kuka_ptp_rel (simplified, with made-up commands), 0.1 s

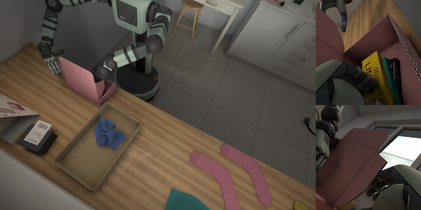R joints 86 43 45 66 -56 -28 -72, 616 -166 864, 40 71 -57, 29 49 82, 30, tips 13 17 105, 18 60 105, 4 60 105, -10 61 103. L joints 103 21 61 82 29 -15 -85, 563 15 801, 1 0 -100, -41 91 0, 24, tips 13 -21 104, 18 -57 105, 3 -58 105, -11 -58 102. Torso joints 625. Base. Camera 920 528 1664, -45 -11 -89, -44 89 11

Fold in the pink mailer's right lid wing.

R: PTP_REL {A1 0.83, A2 0.19, A3 -1.00, A4 2.28, A5 -0.19, A6 0.55, A7 -1.11}
R: GRIP(30.4)
L: GRIP(22.7)
